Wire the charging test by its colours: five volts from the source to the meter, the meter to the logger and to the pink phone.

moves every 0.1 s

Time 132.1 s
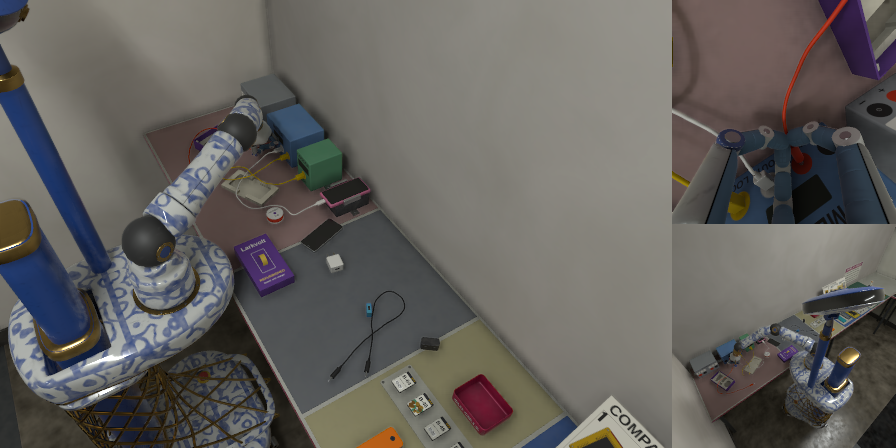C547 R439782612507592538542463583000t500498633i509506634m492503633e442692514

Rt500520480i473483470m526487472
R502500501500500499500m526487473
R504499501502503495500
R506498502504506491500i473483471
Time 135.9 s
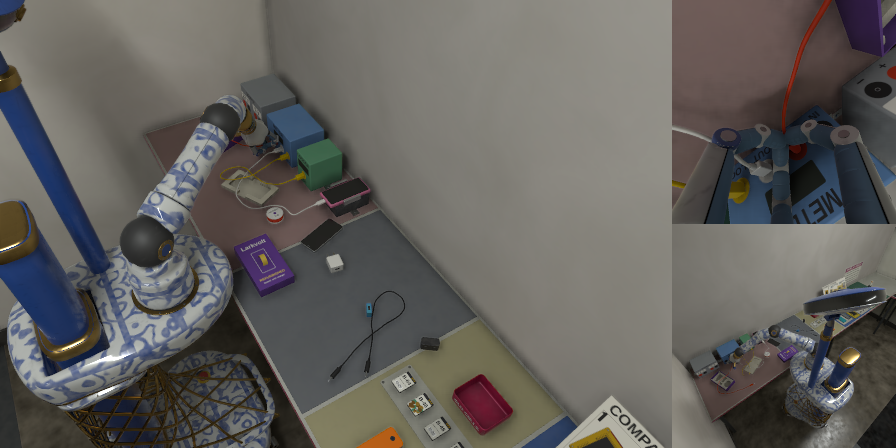C547 R442781614528585544543448574000t500494632i510503633m492500632e432687517

hold
hold
hold
R518501506
Rt500522484m525489474
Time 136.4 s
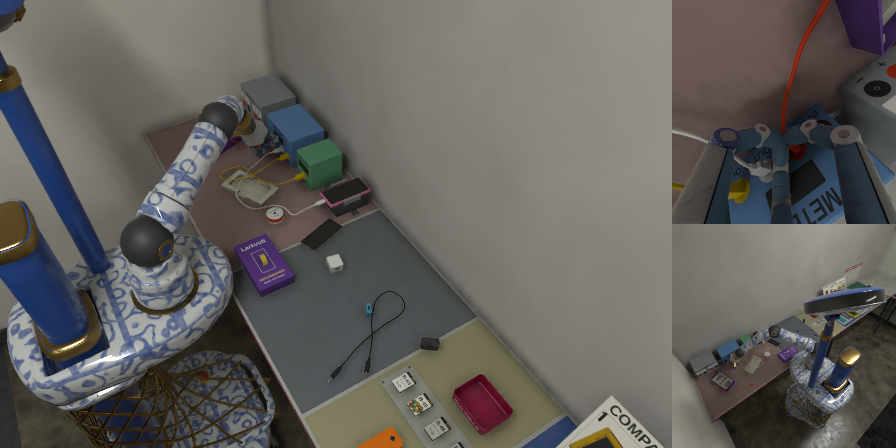C547 R442781614530585544543447573000t500494632i510503633m493500632e432686517

R513501503t500520485i476489476m521491478
R504500499t500503494i490497489m507500491
R501500498t500486500i507507498m490509499
Rt500481501i512510500m485512501
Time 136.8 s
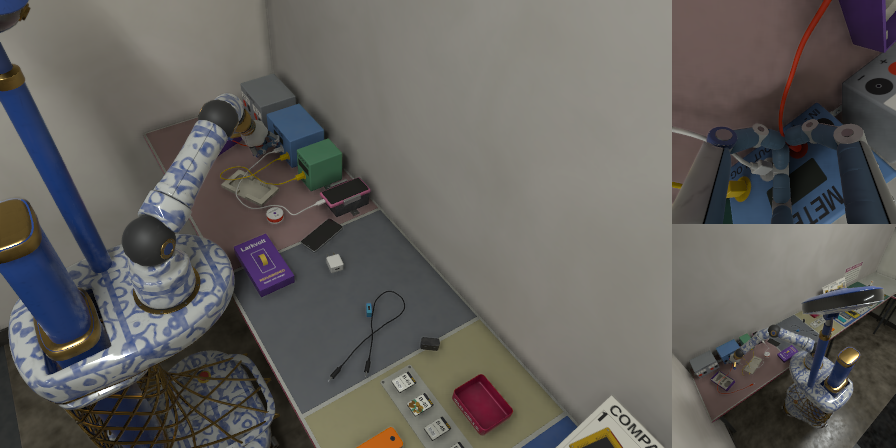C547 R443781613531584544544446572008t500489631i512505631m490503630e431685517

Rt500477503i514512501m486511503
Rt500488501i510507501m490508502
R497491498t500496499i504502500m493507501
R490479495t500501499m495506501
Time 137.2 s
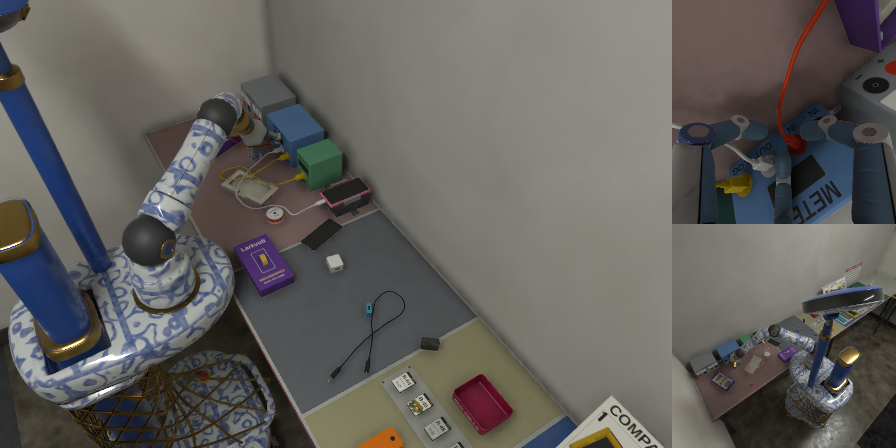C547 R442780613531584544544446572037t500472633i524514632m478511632e430683517

R479470493500503502500t500502500i499499500
R469467493501507506500m500500501
R461472495501512511500m502499500e492484495
R457483499502518516500m502498500
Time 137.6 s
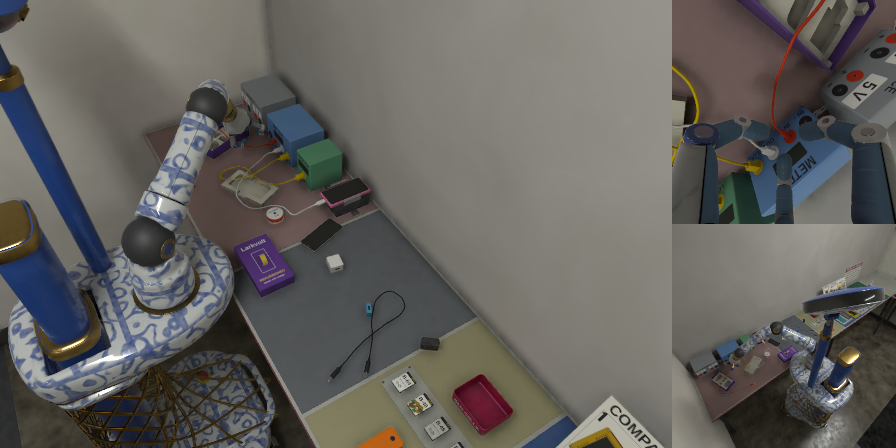C547 R427766610527587542559451564037t500474633i523513632m477514633e426674514

R457492503502523519500
R458496504501525520500
R459499504501526520500
R460502504500526519500
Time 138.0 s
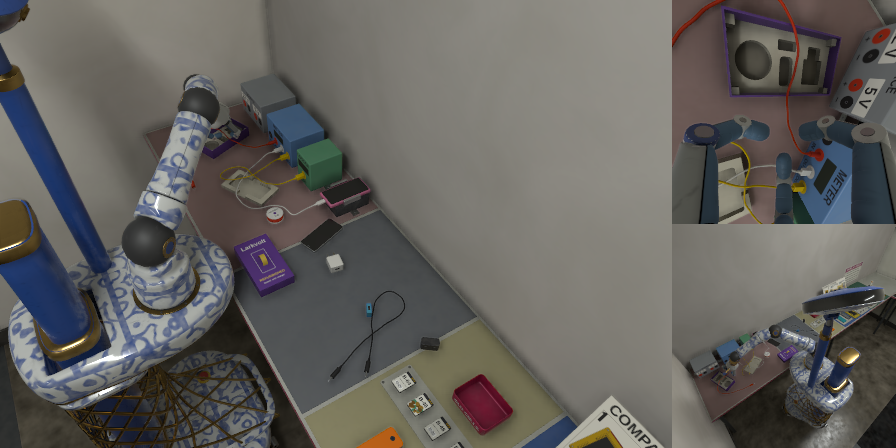C547 R408765611515593534590473534036t500474633i523513632m477513633e421676516

R460505504499526518500
R460508504499526518500
R463516504498524517500
R467525504498521514500
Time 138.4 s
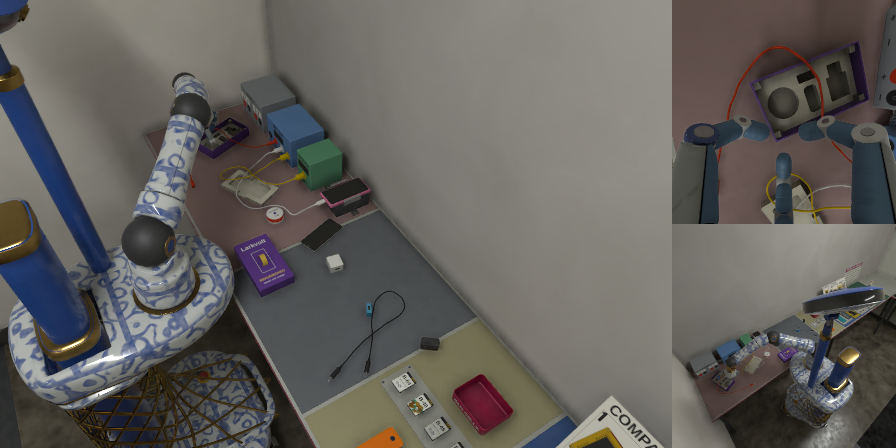C547 R391771612502596528600498497036t500474633i523513632m477513633e414682521

R476531503498516510500e492526510
R487532501499509506500
R496527500
R499520500
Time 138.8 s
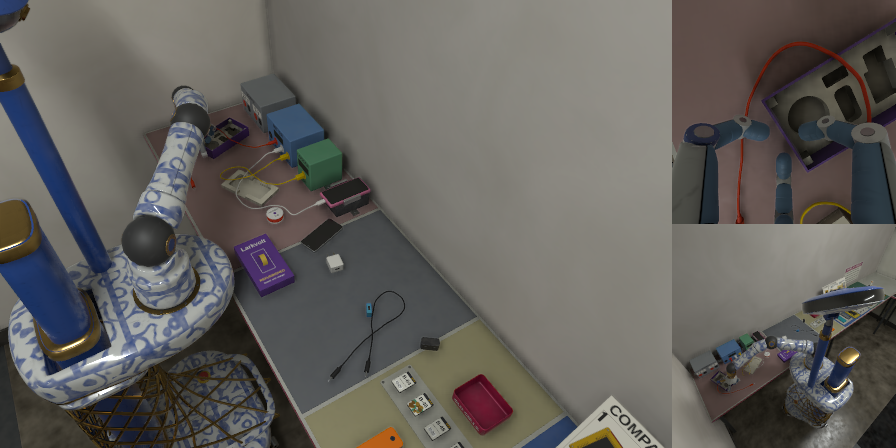C547 R386783613499597526599506485036t500474633i523513632m477513633e411692525

R500513500
hold
R500501500
hold
hold
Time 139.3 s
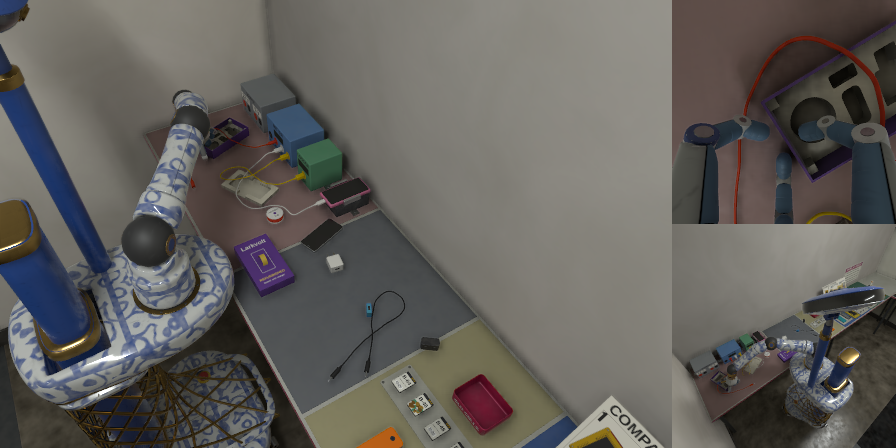C547 R385786613498597526599506485036t500474633i523513632m477513633e410694525

R500500499500501500500
R495500497500503501500
R489499495500505502500
R485498496501507503500
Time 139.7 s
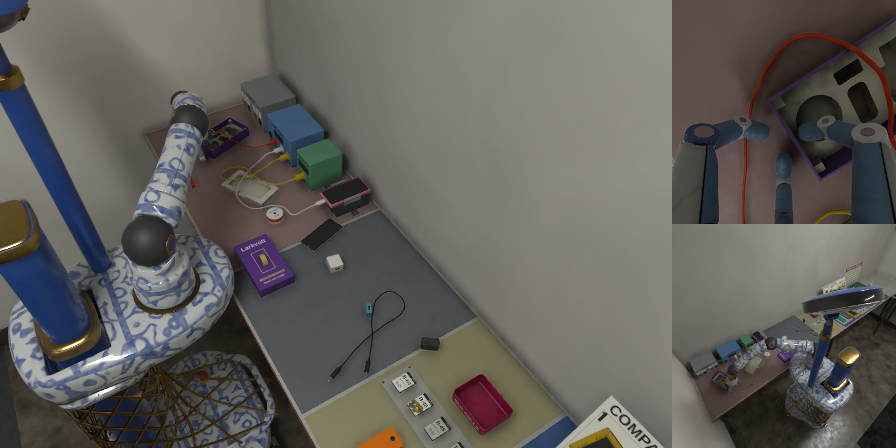C547 R383786612498597526598507481036t500474633i523513632m477513633e410693525

R483498498501509503500
R483499500500509503500
R484499501500509503500
R485500500500507503500
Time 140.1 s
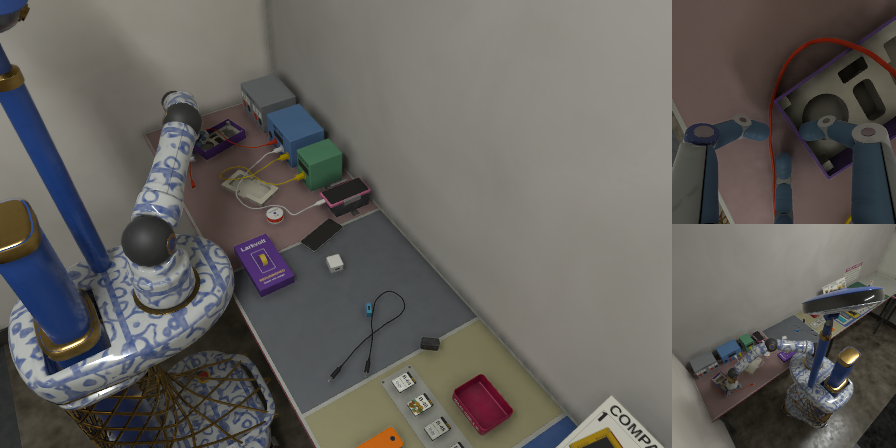C547 R377785612497596527595511470037t500474633i523513633m477513633e405692525

R487499500501505502500i499499500
R491499501501503501500
hold
R500500500
